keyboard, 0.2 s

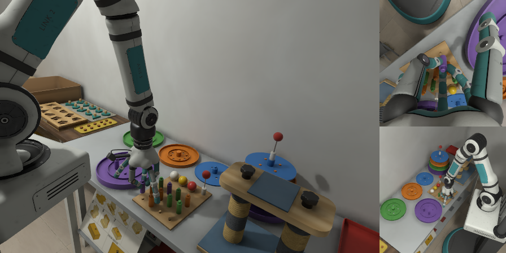R -115 509 637, 0 100 0, 57 -1 82, 12, tips 0 -13 145, 97 -32 142, 8 12 145, -8 11 146, -95 -31 142. Base. Camera 583, 4 40 91, 100 -9 0

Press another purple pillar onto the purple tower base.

> a11 r20 w29 x12 little 2 1 1
